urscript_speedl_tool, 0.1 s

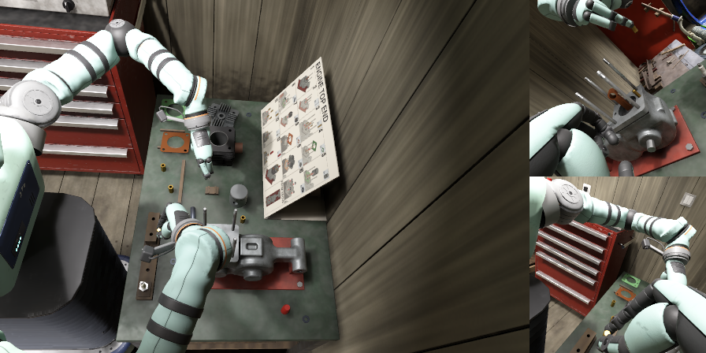R -119 740 308, -45 89 1, -6 -4 100, 0, tips 13 29 105, 14 45 106, 5 36 56. L -49 815 497, 8 98 -20, -39 21 90, 12, tips 14 -22 90, 15 -57 91, 5 -37 62. Base. Camera 1797, 11 85 52, 99 -13 0

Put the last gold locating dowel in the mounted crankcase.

speedl(in_tool([-0.078, 0.027, -0.191, 0.03, 0.00, -0.02]), a=5) # right
rq_move(255) # right
set_thumb([0.000, 0.000, 0.000]) # right
set_index([0.000, 0.000, 0.000]) # right
set_middle([0.000, 0.000, 0.000]) # right
speedl(in_tool([0.000, 0.000, 0.000, 0.00, 0.00, 0.00]), a=5) # left
rq_move(215) # left
set_thumb([0.000, 0.000, 0.000]) # left
set_index([0.000, 0.000, 0.000]) # left
set_middle([0.000, 0.000, 0.000]) # left
set_base([0.000, 0.000, 0.00])
